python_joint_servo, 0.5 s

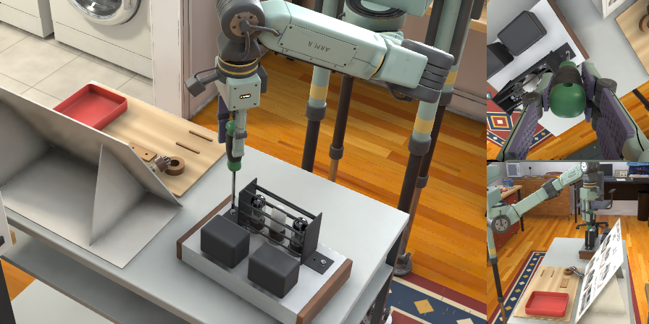R joints -37 113 69 81 69 113 -8, 730 -75 231, 0 0 -100, -71 -70 0, 31. Torso joints 608. Base. Camera 1631 356 1037, -69 -32 -65, -45 89 4
arm.servo_j([-0.637, 1.967, 1.206, 1.422, 1.200, 1.966, -0.143])
arm.gripper.move(0.031)
torso.move(0.608)
base.move(0.000, 0.000, 0.000)

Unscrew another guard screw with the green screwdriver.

arm.servo_j([-0.639, 1.960, 1.191, 1.435, 1.205, 1.971, 1.019])
arm.gripper.move(0.019)
torso.move(0.607)
